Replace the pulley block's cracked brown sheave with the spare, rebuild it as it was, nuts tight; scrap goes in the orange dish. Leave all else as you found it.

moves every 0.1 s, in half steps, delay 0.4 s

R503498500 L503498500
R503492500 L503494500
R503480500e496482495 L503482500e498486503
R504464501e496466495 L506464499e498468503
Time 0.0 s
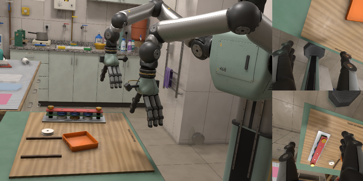C514 R471584612501600499555499417126t500425645i523574647m500574647r477574647e526486659 L512587506500600500445500584126t500576645i523426647m500426647r477426647e581494481

R506450499e498456496 L506450499e498458503
R506446499e499456494 L506448499e498458506
R503454500e498458493 L503454500e498462506
R503460500e495462494 L503460500e496466505
R503460500e496460495 L503460500e496464505
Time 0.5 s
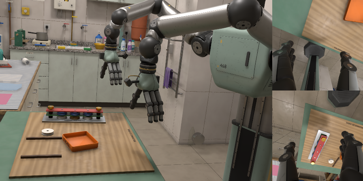C514 R471579612501600499555499417126t500425645i523574647m500574647r477574647e526482659 L512582506500600500445500584126t500576645i523426647m500426647r477426647e581490481

R503460500e495462496 L503462500e496464505
R504464501e494464495 L504466498e495466504
R504476501e491470496 L504476498e493476502
hold
hold
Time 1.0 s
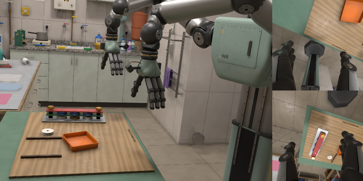C514 R471567612501600499555499417126t500425645i523574647m500574647r477574647e526471659 L512570506500600500445500584126t500576645i523426647m500426647r477426647e581479481

hold
hold
hold
R506496499 B501498502
L504498501 B505489507
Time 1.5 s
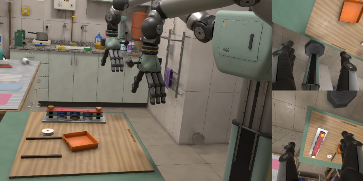C514 R471563612501600499555499417126t500425645i523574647m500574647r477574647e525465659 L512567506500600500445500584126t500576645i523426647m500426647r477426647e580474481

B510477515
B515466522
B520456528
B523451532
B523449533
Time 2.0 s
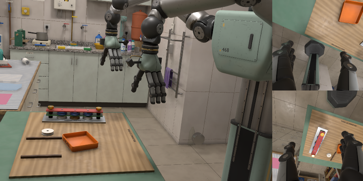C514 R469562611500600500557499418126t500425645i523574647m500574647r477574647e523465659 L512566505499600500444500583126t500576645i523426647m500426647r477426647e580473481

B523451533
B520456530
B516465524
B511474517
B506487509
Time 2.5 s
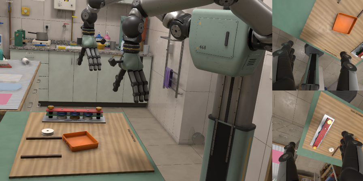C514 R441564607501600499565499424126t500425645i523574647m500574647r477574647e493465659 L495567507500600500435500576126t500576645i523426647m500426647r477426647e567474489

hold
hold
hold
hold
hold
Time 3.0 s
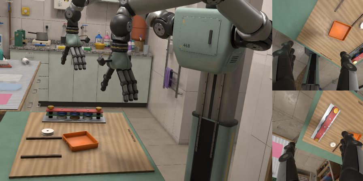C514 R426563601501600500570499429126t500425645i523574647m500574647r477574647e471465658 L486567505500600500430500571126t500576645i523426647m500426647r477426647e559473493

hold
hold
hold
hold
hold
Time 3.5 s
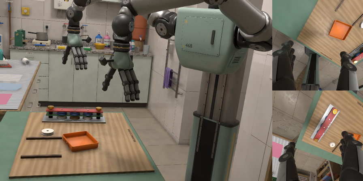C514 R427563601501600500570499429126t500425645i523574647m500574647r477574647e471465657 L487567505500600500430500572126t500576645i523426647m500426647r477426647e559474494

Ri500503499r500503499
Ri500511495r500511495
Ri500517491r500517491 L502500501
Ri500519489r500519489
Ri500514491r500514491
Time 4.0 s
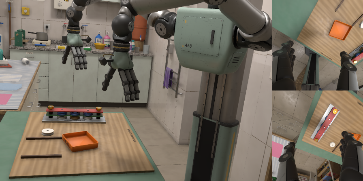C514 R427563601501600500570499429126t500425645i523574647m500574647r477574647e471465658 L487566505500600500430500571126t500576645i523426647m500426647r477426647e559473493

Ri500512491r500512491
Ri500509493r500509493
hold
Ri500504497r500504497
R497510498500512500500t500504500m500496500
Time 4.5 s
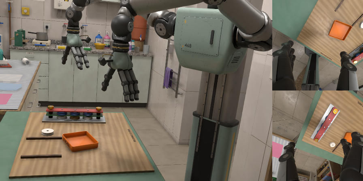C514 R427563601501600500570499429126t500424645i523594636m500574647r477594636e471465658 L487567505500600500430500571126t500576645i523426647m500426647r477426647e559474494

R489528491500530503500t500507500m500493500
R475550483500552503500t500510500m500490500
R463570472500574503500t500511500m500490500
R456584466499588502500t500510500m500489500
R453588459499594502500t500508500m500489500
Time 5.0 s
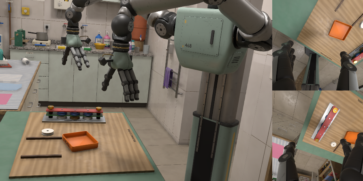C514 R426565601501600500565499424126t500426645i523603629m500571647r477603629e470465657 L487567505500600500430500571126t500576645i523426647m500426647r477426647e559474494

R455582460499590502500t500506499m500489499
R459574461498584503500t500506499m500489499
R468556466498568503500t500506500m500489500
R476538472499550502500t500507500m500489500
R486520482499530502500t500508500m500494500
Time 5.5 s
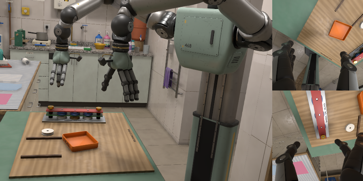C514 R414586593500600501497501400097t500440646i523603629m500555647r477603629e461476644 L487567505500600500430500571126t500576645i523426647m500426647r477426647e559474494

R496506492499512502500t500509500m500495500
Rt500509499m500496500
Rt500509499
Rt500498500m500498500
Rt500511499i500497502m500478496r500497502
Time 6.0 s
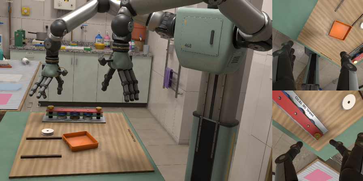C514 R407598586500600501450501413075t500449645i523603629m500541646r477603629e455487631 L487567505500600500430500571126t500576645i523426647m500426647r477426647e559473493

R504496501t500502500i500500499m500499500r500500499
R507494500t500505500i500501499m500503500r500501499
Rt500502500
Rr500501500
Rt500501500
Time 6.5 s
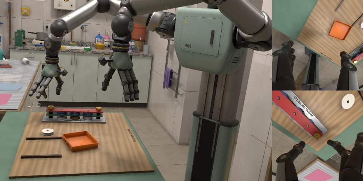C514 R407598586500600500450500413055t500457645i523601630m500530645r477601630e455487631 L487567505500600500430500571126t500576645i523426647m500426647r477426647e559473493

hold
hold
R503496502e500496490
R502494507500502500500
R501490511
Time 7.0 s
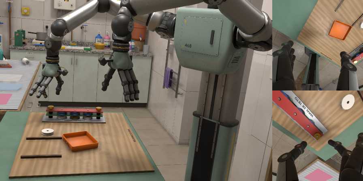C514 R407598586500600500450500413060t500460645i523603629m500538646r477603629e456487631 L487567505500600500430500571126t500576645i523426647m500426647r477426647e559473493

R501490518502504501500
R502486524503506502500
R503484530503506502500e505486506
R503482535504506501500
R504480541504508501500
R505478546504510501500e507486518
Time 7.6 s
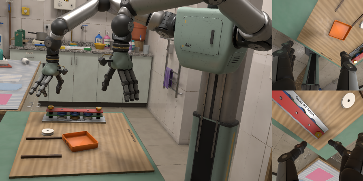C514 R407597588500600501449501414060t500460645i523603629m500538646r477602629e456485632 L487567505500600500430500571126t500576645i523426647m500426647r477426647e559473493

R507478553506512499500e508482516
R510478556506512499500e509484522
R513478558506514499500e511484526
R515478562506516499500e512484527
R521480564504516498500e513486533
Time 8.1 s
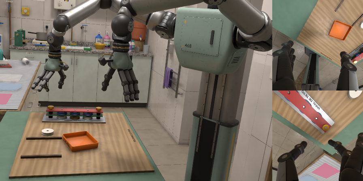C514 R407593598499600504443503418060t500460645i523603629m500538646r477602629e458481638 L487567505500600500430500571126t500576645i523426647m500426647r477426647e559474493

R527484566505516496500e514488534
R533486568505516496500e514488534
R539488568505518494500e518490536
R546492565503518492500e518494539
R551498562503518492500e518498539
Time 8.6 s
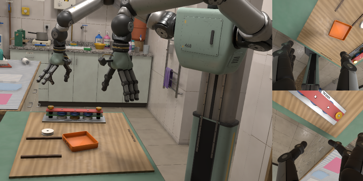C514 R410587614501600509433507426060t500460645i523603629m500538646r477602629e462476648 L487567505500600500430500571126t500576645i523426647m500426647r477426647e559473493

R557502557504518491500e518502539
R564506551503518490500e518506539
R570510546501518488500e518510542
R576514538501516486500
R581516532499516484500
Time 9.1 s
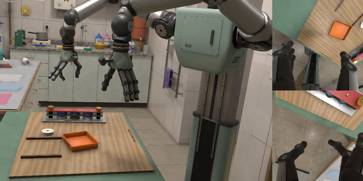C514 R420586632508599512422513439060t500460645i523603629m500538646r477602629e468474661 L487567505500600500430500571126t500576645i523426647m500426647r477426647e559474493

R570518523497514488500e518526539
R549516515496512495500e516530538
R537516508497512498500e513532533
R533518500496510499500e511536529
R533520493496510499500e509540527
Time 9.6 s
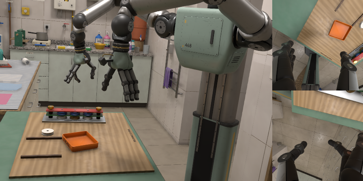C514 R439589643521597510416523452060t500460645i523603629m500538646r477602629e474476674 L487567505500600500430500571126t500576645i523426647m500426647r477426647e559474493

R533520487496508499500e507540523
R535522481494506498500e506548522
R532522474494504498500e502550517
R533520467494502498500e497548508
R532518464496500499500e497546508
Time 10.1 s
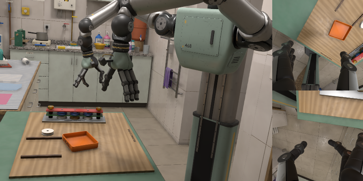C514 R449594644525597504412524460060t500460645i523603629m500538646r477602629e479484683 L487567505500600500430500571126t500576645i523426647m500426647r477426647e559474493

R530516457496498499500e493548502
R527514455496498499500e490544497
R527512455496498499500e488538493
R524508453494496501500e486536492
R521506456496494502500e485532486
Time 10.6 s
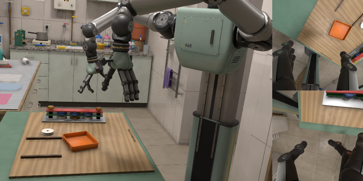C514 R457600637526596498411524461060t500460645i523603629m500538646r477602629e480495688 L487567505500600500430500571126t500576645i523426647m500426647r477426647e559474493

R520502455496492502500e482526484
R518500456498492503500e482524481
R514498455498492506500
R513496457498492506500
R512492461498492506500
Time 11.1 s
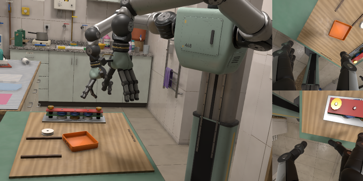C514 R463603624526596495412522457060t500460645i523603629m500538646r477602629e478504686 L487567505500600500430500571126t500576645i523426647m500426647r477426647e559474493

R510490464498492506500e483514479
R507490465500492507500e481512478
R505490471501492508500e479500474 Le496502505
R503488472501490508500e480494477
R500482470500490510500e479492474
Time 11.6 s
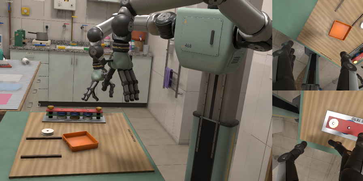C514 R466603613522597495415517450060t500460645i523603629m500538646r477602629e473510682 L487567505500600500430500571126t500576645i523426647m500426647r477426647e559474494

R499480472501490511500e479490474
R500484477501492511500e483492477
R499486482501494508500e486492482
R498486486501494508500e489490484
R499486489501494508500e491490486
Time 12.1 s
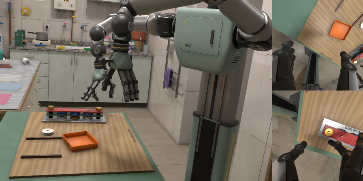C514 R466601605516599497418511444060t500460645i523603629m500538646r477602629e469510676 L487567505500600500430500571126t500576645i523426647m500426647r477426647e559473494

R499486489501496508500e488490486
R497488490502496507500e491490483
R499488492501496506500e493490490
R498488493501498506500
R498490496501498506500
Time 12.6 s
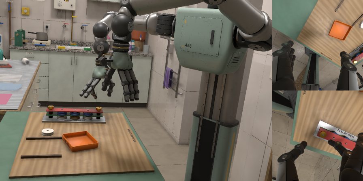C514 R465597600507600499421505439060t500460645i523603629m500538646r477602629e466508671 L487567505500600500430500571126t500576645i523426647m500426647r477426647e559473494

R500492497
R500494497500498503500
R500494497500498503500
hold
hold
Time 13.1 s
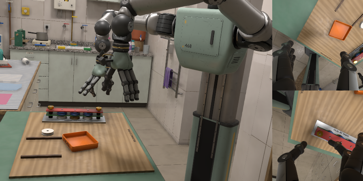C514 R463595598502600500423501437060t500460645i523603629m500538646r477602629e464506669 L487567505500600500430500571126t500576645i523426647m500426647r477426647e559473494

R504500501500502500500 L507498498
R501512498502508501500t500504500m500496500 L527498485
R499528494502514501500t500507500m500493500 L550498468
R500542493499520502500t500510500m500490500e492506484 L572498449
R501552496499524502500t500505500i500499501m500493500e493506487 L585498439e530492465
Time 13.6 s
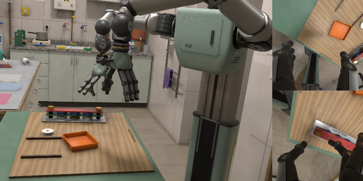C514 R463594598500600500423500436060t500460645i523603629m500538646r477602629e464505668 L487567505500600500430500571126t500576645i523426647m500426647r477426647e559473494

R501548498500522500500t500520495i500495504m500471491r500498502 L578498444e563494450
R500534503500516500500t500501500i500500501m500499500r500500499 L562498459
R503516502499510502500t500502500m500502501 L534496478
R503504502t500497502
Rt500499501r500504496
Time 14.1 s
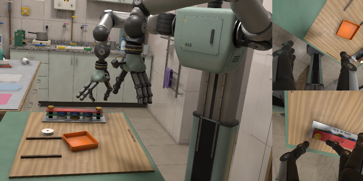C514 R462603596500600500415500447045t500467645i523603629m500530646r477602629e462506665 L501567495501600500430501571126t500576645i523426647m500426647r477426647e570470483

Rr500504496
Rr500504496
hold
L508498499
R504498498 L508498499
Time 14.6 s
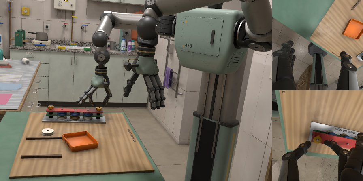C514 R462608597500600500411500455036t500472645i523602629m500526646r477599633e462508665 L508567490500600500430500571126t500576645i523426647m500426647r477426647e578470477

R504498498r500504496
hold
L503498500
Rr500504496
R504502501500508500500t500502500m500498500
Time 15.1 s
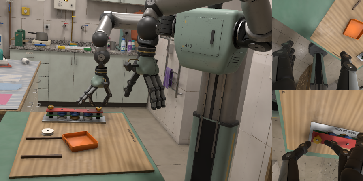C514 R462608596500600500411500454037t500472645i523602629m500526646r477599633e462508664 L509567489500600500430500571126t500576645i523426647m500426647r477426647e579470477

R504516501500530500500t500504500m500496500
R502524501500542500500t500504500
R502516501500526500500t500504500m500496500
R502508501t500504500m500496500
Rt500504500m500496500
Rt500504500m500496500
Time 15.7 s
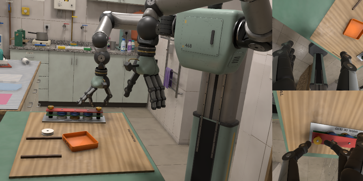C514 R462610596500600500407500464034t500473645i523602629m500525646r477598633e462508664 L509566489500600500430500571126t500576645i523426647m500426647r477426647e579470477

Rt500499500m500499500
Rt500508498i500499501m500487496r500503497
R503498500500496500500t500519492i500495504m500472487r500501499
R503498500500484500500t500529486i500494505m500460476r500498502
R504498498500464500500i500494505m500461477r500496503
R504496498502440501500t500528487i500494505m500461477r500495504
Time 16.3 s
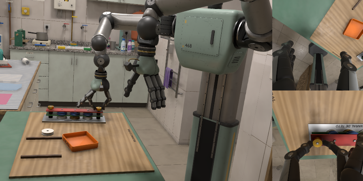C514 R462612597500600500403500474025t500478645i523602629m500521647r477598633e462509664 L509566489500600500430500571126t500576645i523426647m500426647r477426647e579470477

R503496500502412501500t500527487i500493505r500495504
R504496501500394500500t500523490i500493505m500467483r500495504e498496496
R504496501500386500500t500521491i500493504m500468484
R506496499500386500500t500524489i500493504m500465481 L504498501
R506496499501386498500t500527487i500493504m500461477e496496492
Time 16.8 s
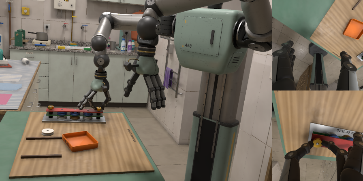C514 R462613596500600500414500450019t500480644i523596635m500517645r477594637e461509663 L509567489500600500430500571126t500576645i523426647m500426647r477426647e579470477

R506496499501384498500i500493504
R504496501500382500500i500493504
R506496502500384500500e498496496
R506496502502384501500
R504496501502384501500
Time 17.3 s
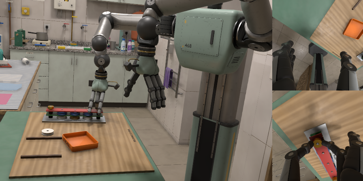C514 R462613596500600500498500400019t500480644i523585641m500518645r477588640e461509663 L509566489500600500430500571126t500576645i523426647m500426647r477426647e579470477

R506496502500386500500e498494493
R506496502501386498500
R506496502500384500500
R506496502500384500500
R506496502502384501500e496496492
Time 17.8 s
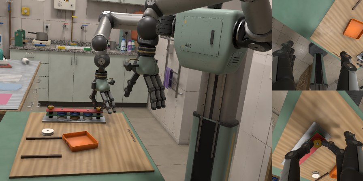C514 R462613596499600500588501452019t500480644i523579645m500517645r477588640e461508663 L509567489500600500430500571126t500576645i523426647m500426647r477426647e579470477

R505498504502384501500
R505498504500386500500
R505496504500384500500e499496494
R503496502500386500500
R503498502500384500500
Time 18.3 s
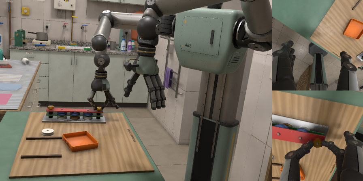C514 R462612596500600500584500555019t500480644i523579645m500517645r477588640e461507663 L509567489500600500430500571126t500576645i523426647m500426647r477426647e579470477

R503498502502386501500
R503496502502386501500
R503496502500384500500
R503498502501384498500
R503498502500386500500
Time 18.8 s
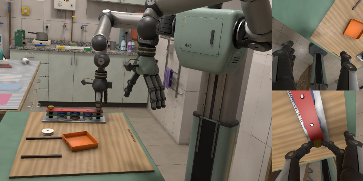C514 R462612597500600500492500600019t500480644i523579645m500517645r477588640e461506663 L509567489500600500430500571126t500576645i523426647m500426647r477426647e579470477

R503496502500402500500
R503498502500446500500
R503498502
hold
R503498502502500501500
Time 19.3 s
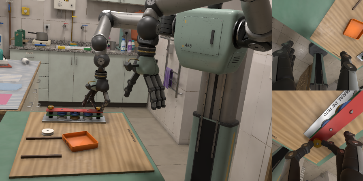C514 R462612596500600500409500540019t500480644i523579645m500517645r477588640e461507663 L509567489500600500430500571126t500576645i523426647m500426647r477426647e579470477

hold
hold
R503498502500502500500t500517493m500475489
R503498502500504500500t500503499m500495499
R503498502500506500500t500499500m500500501
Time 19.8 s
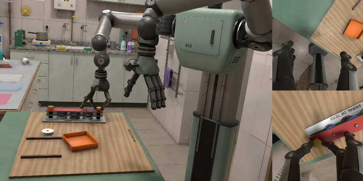C514 R462612596500600500402500517019t500480644i523579645m500517645r477588640e461507662 L509567489500600500430500571126t500576645i523426647m500426647r477426647e579470477

R503498502500510500500m500500499
R504498501500522500500t500499500m500500499
R503498500500540500500m500500499
R503498500500572500500t500498500m500501500e498496493 Le496502502
R503498500500600500500
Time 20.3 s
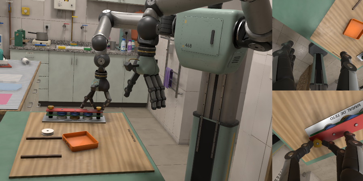C514 R462612596499600500402499519022t500479644i523579645m500519646r477588640e461507663 L509567489500600500430500571126t500576645i523426647m500426647r477426647e579470477

R503496500499614502500
R504498501500618500500i500502499r500501499
R504498501500616500500i500512493m500502500r500507495e497502498
R504498501500616500500i500513492r500508494
R503498500499616502500i500511493
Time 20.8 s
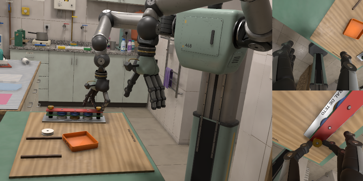C514 R462612597500600500425500566026t500476644i523579645m500521646r477588640e461507662 L509567489500600500430500571126t500576645i523426647m500426647r477426647e579470477

R503498500499616502500e498502496
R504498501500616500500i500504497r500503498
R503498500500616500500
R503498500500616500500
R503498500500618500500e496500492
